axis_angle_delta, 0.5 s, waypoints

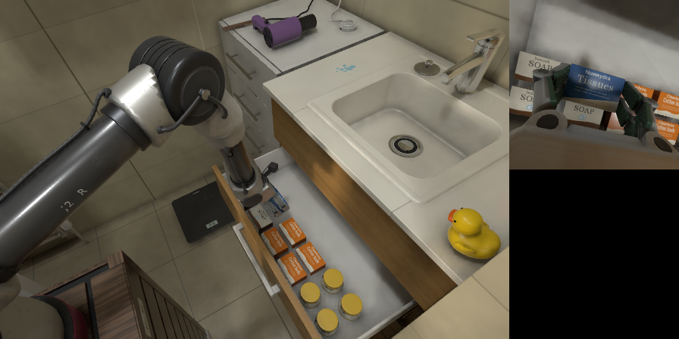R 508 -655 82, 0 -37 -93, -100 0 1, 85. Camera 9 -417 916, 60 -22 -77, -46 -88 -11

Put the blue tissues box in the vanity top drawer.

position: 0.3 -0.2 -0.9; rotation: 0.47 -0.88 -0.01 0.4; gripper: 7.9
